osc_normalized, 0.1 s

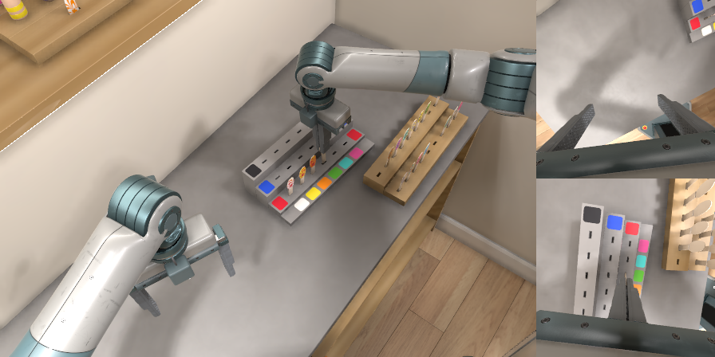R 688 -83 96, 2 -9 -100, -96 -28 1, 1. L 471 315 213, 0 0 -100, 0 -100 0, 128. Base. Camera 123 288 952, 53 -21 -82, -47 -88 -8

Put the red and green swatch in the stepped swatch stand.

[0.005, -0.009, -0.021, 0.028, 0.011, 0.001, 1.00, 0.000, 0.000, 0.000, 0.000, 0.000, 0.000, -1.00, 0.000, 0.000, 0.000]
